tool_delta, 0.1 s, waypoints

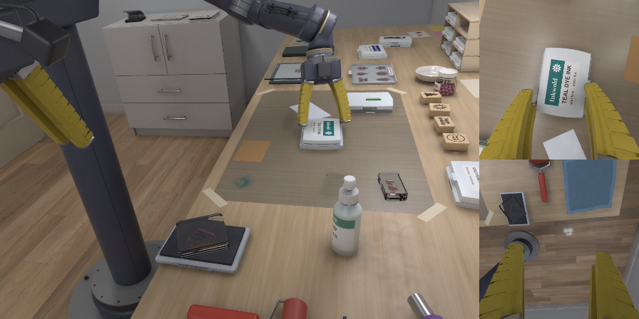R -235 183 307, 0 100 0, -42 0 -91, 110. L 171 420 849, -1 90 -43, -100 -2 -4, 85. Camera 447, -5 51 86, 99 10 0

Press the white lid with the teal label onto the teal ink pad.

R500499500 L498500503501500501488
